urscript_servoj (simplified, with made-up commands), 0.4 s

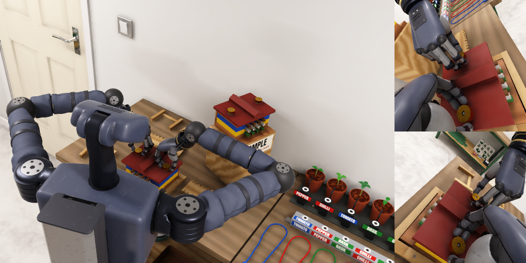R joints 90 46 -85 121 90 -58 4, 428 -52 108, 0 -1 -100, 31 95 -1, 30, tips 14 24 124, 24 69 125, 6 70 125, -10 41 64, -22 40 57. L joints 95 43 -92 103 116 -61 -39, 479 76 108, 1 1 -100, 5 100 1, 30, tips 15 -24 124, 24 -70 125, 6 -69 125, -9 -40 64, -21 -39 57. Torso joints 626. Base. Camera -672 -394 1153, 78 17 -61, 26 -96 7
right: servoj([1.5713, 0.8016, -1.4751, 2.1185, 1.5735, -1.0192, 0.0769])
right: rq_move(174)
right: set_thumb([0.014, 0.024, 0.124])
right: set_index([0.024, 0.069, 0.125])
right: set_middle([0.006, 0.070, 0.125])
right: set_ring([-0.010, 0.041, 0.064])
right: set_little([-0.022, 0.040, 0.057])
left: servoj([1.6623, 0.7504, -1.6038, 1.7927, 2.0193, -1.0583, -0.6743])
left: rq_move(175)
left: set_thumb([0.015, -0.024, 0.124])
left: set_index([0.024, -0.070, 0.125])
left: set_middle([0.006, -0.069, 0.125])
left: set_ring([-0.009, -0.040, 0.064])
left: set_little([-0.021, -0.039, 0.057])
set_torso([0.626])
set_base([0.000, 0.000, 0.0000])

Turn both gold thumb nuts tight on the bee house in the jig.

right: servoj([1.4650, 0.6678, -1.3418, 1.8391, 1.9935, -1.2975, -0.8100])
right: rq_move(173)
right: set_ring([-0.010, 0.041, 0.066])
right: set_little([-0.021, 0.040, 0.059])
left: servoj([1.8771, 0.8088, -1.8342, 2.0574, 1.5297, -0.8196, 0.3459])
left: set_ring([-0.009, -0.040, 0.065])
left: set_little([-0.021, -0.039, 0.059])
set_torso([0.622])
set_base([0.000, 0.000, -0.0002])
